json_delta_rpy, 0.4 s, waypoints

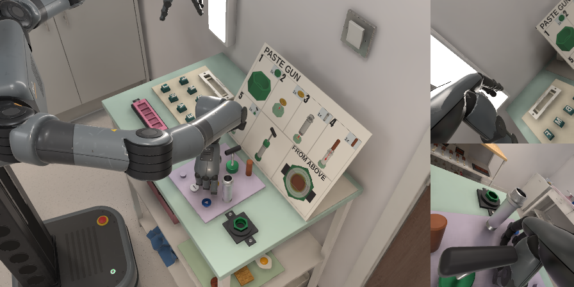R 511 -243 7, 0 -1 -100, -45 -89 1, 10, tips 17 27 108, 25 63 109, 6 44 69, -13 40 61. L 570 220 268, 0 0 -100, -100 0 0, 96, tips 17 13 122, 29 -106 123, 6 -107 125, -18 -107 121. Base. Camera 287 -934 1038, 21 61 -76, 95 -32 0

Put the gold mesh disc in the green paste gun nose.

{"right": {"position": {"x": -0.2, "y": -1.5, "z": 28.9}, "rotation": {"roll": 0.0, "pitch": 0.1, "yaw": 0.0}, "grip": 0.08, "thumb": {"thumb_x": 0.7, "thumb_y": 1.2, "thumb_z": -1.0}, "index": {"index_x": 0.0, "index_y": -3.7, "index_z": -1.5}, "middle": {"middle_x": 0.0, "middle_y": 1.1, "middle_z": -2.8}, "ring": {"ring_x": 0.0, "ring_y": 1.0, "ring_z": -2.3}}, "left": {"position": {"x": 0.3, "y": -0.4, "z": -0.1}}}
